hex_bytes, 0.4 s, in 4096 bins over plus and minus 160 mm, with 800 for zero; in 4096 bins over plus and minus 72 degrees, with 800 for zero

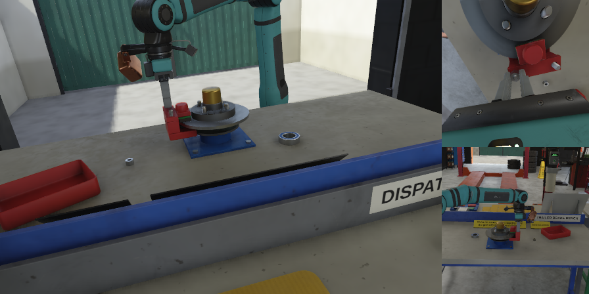R -170 246 859, 0 100 0, 23 0 -97, 18. Camera 371, -3 42 91, 100 8 0

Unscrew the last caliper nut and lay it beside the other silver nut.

8058007FC7FE8022EDFFF
